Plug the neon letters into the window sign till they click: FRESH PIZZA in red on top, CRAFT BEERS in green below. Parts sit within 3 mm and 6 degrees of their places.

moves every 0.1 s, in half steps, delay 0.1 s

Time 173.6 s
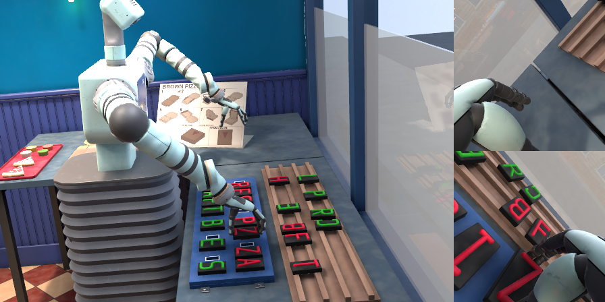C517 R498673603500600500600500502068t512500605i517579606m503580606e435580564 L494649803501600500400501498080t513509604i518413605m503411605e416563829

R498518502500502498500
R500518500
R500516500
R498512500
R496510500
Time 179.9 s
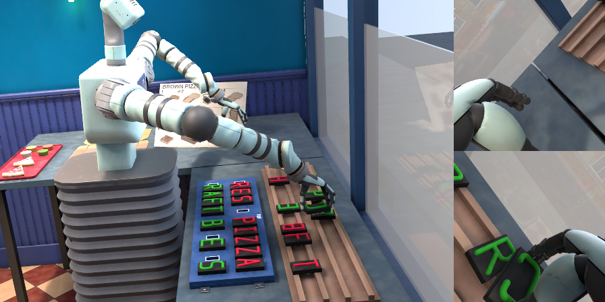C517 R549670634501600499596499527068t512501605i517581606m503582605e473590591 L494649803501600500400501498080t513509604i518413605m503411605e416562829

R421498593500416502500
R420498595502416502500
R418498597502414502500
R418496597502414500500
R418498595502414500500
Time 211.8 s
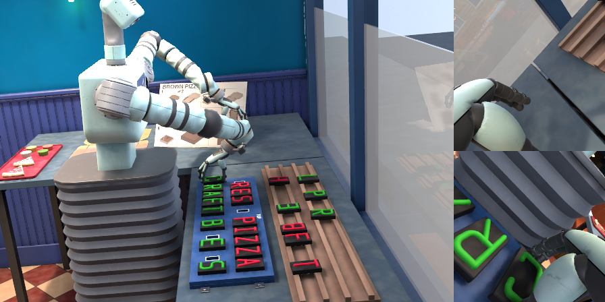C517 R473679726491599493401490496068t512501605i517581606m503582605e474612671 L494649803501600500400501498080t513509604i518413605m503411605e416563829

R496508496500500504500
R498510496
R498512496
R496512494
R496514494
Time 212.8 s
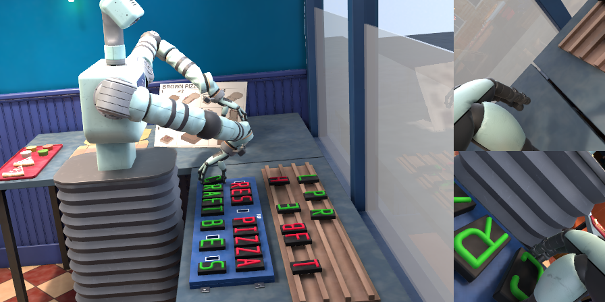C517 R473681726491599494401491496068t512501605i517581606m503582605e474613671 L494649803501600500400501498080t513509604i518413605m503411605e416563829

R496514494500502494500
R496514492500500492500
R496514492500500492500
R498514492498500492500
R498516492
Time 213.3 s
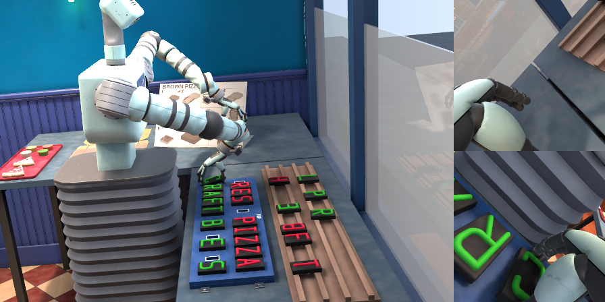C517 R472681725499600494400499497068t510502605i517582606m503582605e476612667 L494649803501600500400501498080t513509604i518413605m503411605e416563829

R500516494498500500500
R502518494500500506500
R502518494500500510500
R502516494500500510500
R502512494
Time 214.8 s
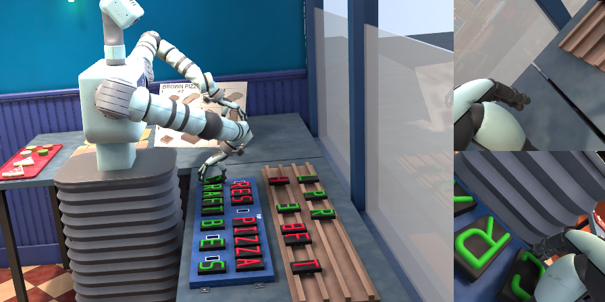C517 R473681725494600494400494497067t510503605i518582606m503583605e475613669 L494649803501600500400501498080t513509604i518413605m503411605e416563829

R496506496500500500500
R496506496500500498500
R498508496500500498500
R498508494500500498500
R498510494500500496500
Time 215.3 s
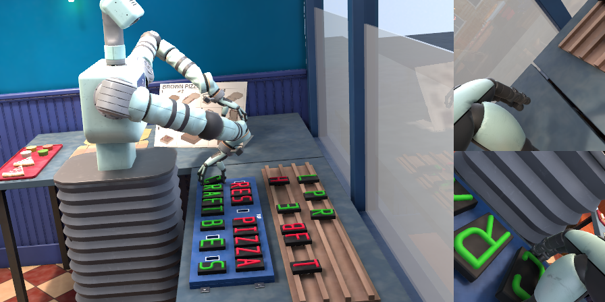C517 R473681726497600494400497497067t510503605i518582606m503582605e475613668 L494649803501600500400501498080t513509604i518413605m503411605e416562829

R498510494500500496500
R498512494
R500514496498500504500
R500516496498500508500
R498498498500500498500
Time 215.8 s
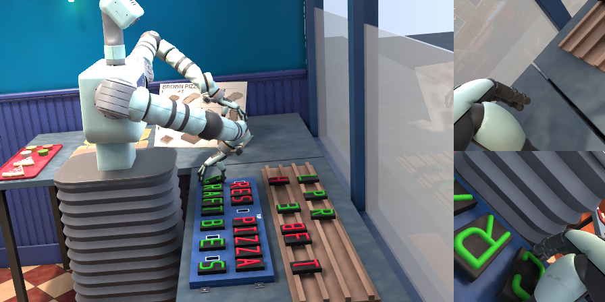C517 R473681726497600494400496497067t511502605i518582606m503582605e475613668 L494649803501600500400501498080t513509604i518413605m503411605e416563829

hold
hold
hold
hold
R498506496
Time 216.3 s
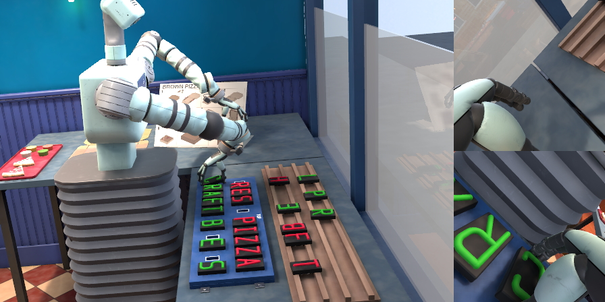C517 R473681726498600494400497497067t511503605i518582606m503582605e476613668 L494649803501600500400501498080t513509604i518413605m503411605e416562829

R498512498
R498514496
R498518496
hold
R500518496
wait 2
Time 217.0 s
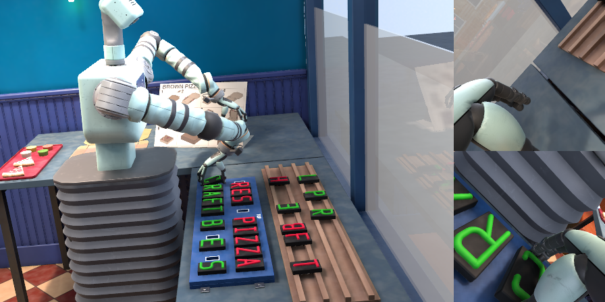C517 R473681726498600494400498497067t511502605i518582606m503582605e475613668 L494649803501600500400501498080t513509604i518413605m503411605e416563829

R500522496
R500526496
hold
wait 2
R498512496500500500500t501522499i499486502m500492500
R498500496t499500500i500499500m500499500
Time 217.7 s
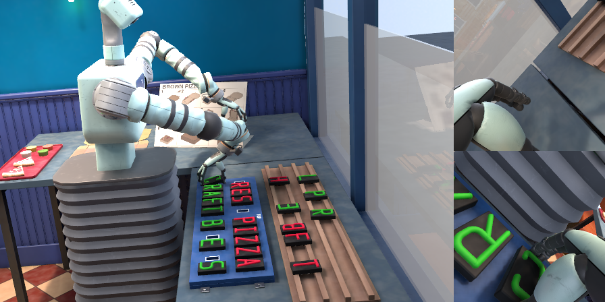C517 R473681726499600495400498497067t512502605i518582606m504582605e475613668 L493649803501600500400501498080t513509604i518413605m503411605e416563829

R498494496t500499500i500501500m500501500
R496490496t500499500i500501500m500501500
R494486498502500498500t500499500i500501500m500502500
R494484498504502498500t500498500i500502500m500503500
R494478498506502498500t501490499i500503499m500506500
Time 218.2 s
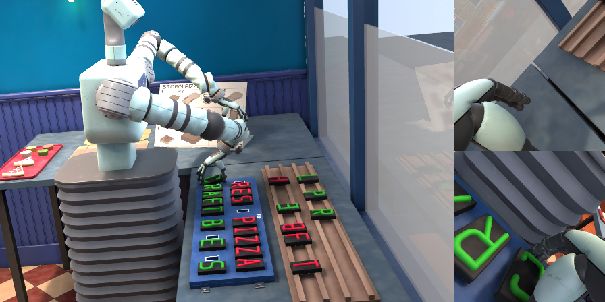C517 R472680726499600495400499497073t511499604i518585605m504584605e476613666 L494649803501600500400501498080t513509604i518413605m503411605e416562829

R494472498508502498500i500503499
R496478500t501494499m500502500
R498488500504502500500t501499500m500499500
R496494498
R496496498500500500500i500499500
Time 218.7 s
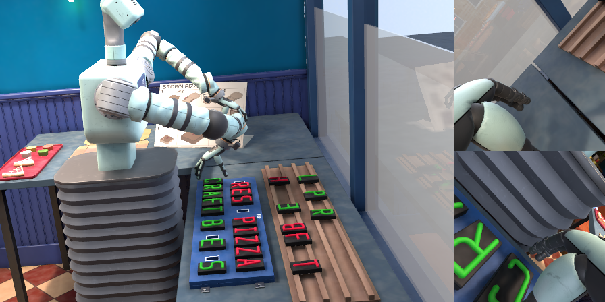C517 R472675726500600500400500499081t512490603i518588604m504589605e479611662 L494649803501600500400501498080t513509604i518413605m503411605e416562829

R498498498t500501500
hold
hold
hold
R498498496
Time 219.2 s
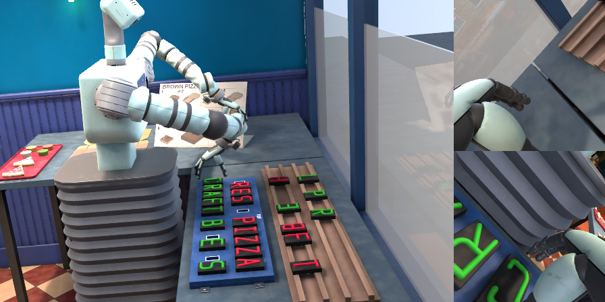C517 R471675726500600500400500498081t513491603i518587604m504589605e479611662 L494649803501600500400501498080t513509604i518413605m503411605e416562829

hold
R498498496
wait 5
Rt502501501i500502500
Rt522514502i501509496m500505500
Rt544539494i502517492m500514497
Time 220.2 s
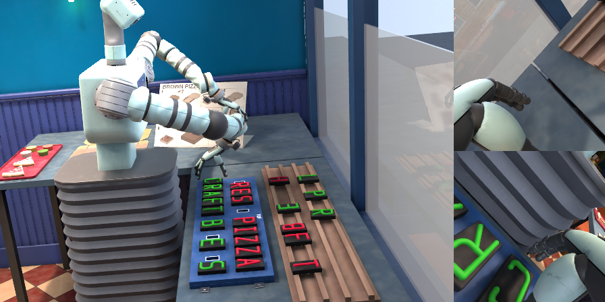C517 R471675726500600500400500499081t513491604i518588604m504589605e479611661 L494649803501600500400501498080t513509604i518413605m503411605e416562829

Rt547563478i503526482m500528490
Rt523574463i504526479m500532484
Rt491563464i503516485m500522487
Rm500510492
Rt487514492i499500500m500503497
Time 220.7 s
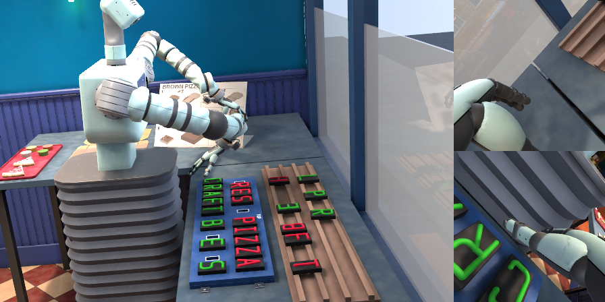C517 R471675726500600500400500499045t567561577i522616587m503621593e479611661 L494649803501600500400501498080t513509604i518413605m503411605e416562829

Rt494500501i496488510m500488508
Rt496486508i492463521m499452516
Rt489474510i493438518m501420495
Rt480465505i497439507m502428467
Rt476466496i500461499m501460462
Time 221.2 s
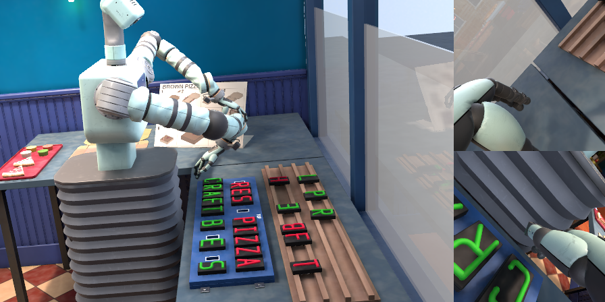C517 R471675726500600500400500498000t544573572i514581607m504576604e479611661 L494649803501600500400501498080t513509604i518413605m503411605e416562829

Rt482475496i501486497
Rt489488496i500497499
Rt495495498i500499500m500499495
R498498498t497497498i500497499
R498502500i500498499
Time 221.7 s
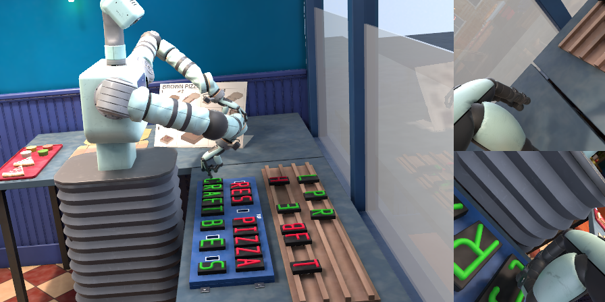C517 R471675726500600500400500498000t520539569i514542605m505536565e479611661 L494649803501600500400501498080t513509604i518413605m503411605e416562829

R498506502t498499499
R498506500
R498508498i500498500
R498508498i500499500
R500512498i500501501
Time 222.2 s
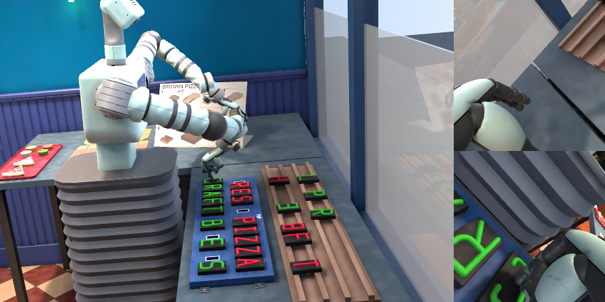C517 R471677726500600500400500499000t517537568i515539604m505536563e478612662 L494649803501600500400501498080t513509604i518413605m503411605e416562829

R500514498i500501500
R502520498i500503501
R502524496i500502501
R504528496i499503501
R504532496i499504502
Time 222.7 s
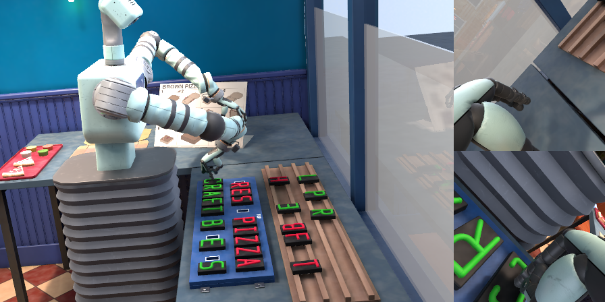C517 R471677727500600500400500499000t517537568i515536603m505536563e478613663 L493648803501600500400501498080t513509604i518413605m503411605e416563829

R504498498
R504500500i498507503
Ri499507502
Ri499505502
hold
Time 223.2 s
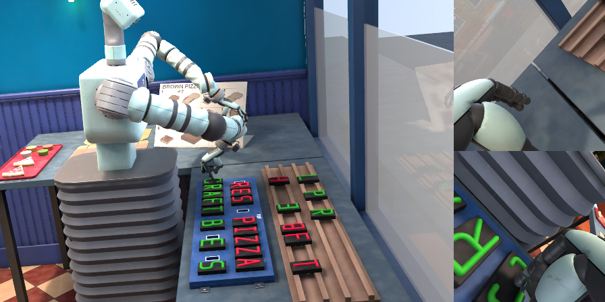C517 R471677727500600500400500499000t517537567i515538604m505536563e478612663 L494649803500600500400500498080t513509604i518413605m503411605e416563829

hold
R498498498i499506502
R500490496
R500484496i499507502
R500482494i500501500
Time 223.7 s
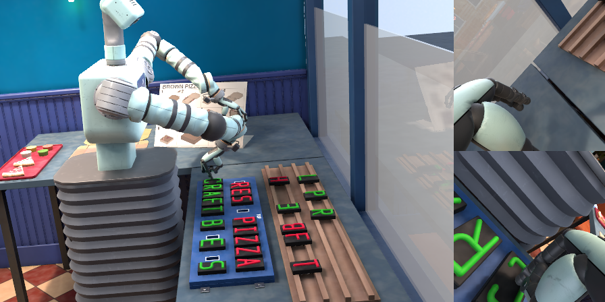C517 R471677727500600500400500498000t517537567i514541605m505536563e478612663 L494649803501600500400501498080t513509604i518413605m503411605e416563829

Ri500498499
R498494496
hold
hold
Ri500501500
Rt500500506i499508502m500500503
